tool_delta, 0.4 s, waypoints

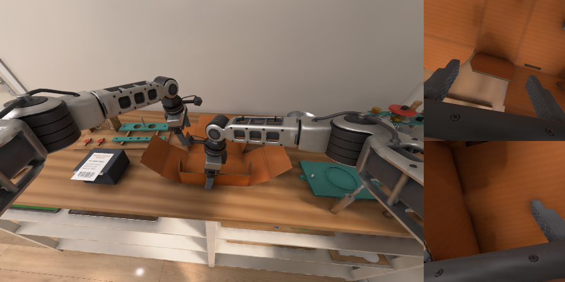R -11 464 335, -14 99 -2, 2 3 100, 97. L -106 393 486, 18 98 13, -2 14 -99, 92. Base. Head 0 42. Camera 481, 0 67 74, 100 0 0

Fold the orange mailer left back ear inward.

R497497511505500500499 L495501549499500503500 B500500500
